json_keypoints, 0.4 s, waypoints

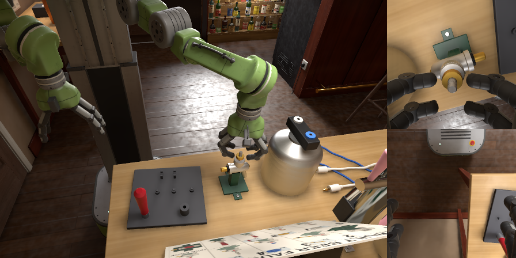R 343 -40 197, 0 0 -100, 0 100 0, 126, tips 18 -74 147, 18 74 147, -18 74 147, -18 -74 147. L 456 415 125, 0 0 -100, -36 -93 0, 31, tips 19 23 131, 18 -24 131, -18 -23 130, -18 23 131. Base. Camera 888 189 644, -73 15 -67, 20 98 0
{"right": {"points": [342.8, -39.4, 316.8, 342.5, -112.6, 196.9, 342.5, 33.5, 196.7], "thumb": [18.4, -73.8, 146.7], "index": [18.4, 73.6, 146.7], "middle": [-18.4, 73.6, 146.7], "ring": [-18.4, -73.6, 146.7]}, "left": {"points": [455.7, 414.5, 245.0, 446.7, 390.8, 124.9, 465.4, 438.7, 125.0], "thumb": [18.6, 23.4, 130.8], "index": [18.4, -24.1, 130.5], "middle": [-18.4, -22.8, 130.2], "ring": [-18.4, 23.2, 130.7]}, "base": [0.0, 0.0, 0.000]}

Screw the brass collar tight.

{"right": {"points": [343.0, -39.4, 316.8, 342.6, -112.6, 196.9, 342.6, 33.5, 196.8]}, "left": {"points": [455.7, 400.2, 245.1, 467.1, 376.6, 125.2, 445.5, 422.9, 124.9], "thumb": [18.8, 24.1, 130.6], "index": [18.4, -23.8, 130.4], "middle": [-18.4, -23.1, 130.3], "ring": [-18.4, 23.4, 130.8]}, "base": [-0.2, 0.0, 0.000]}
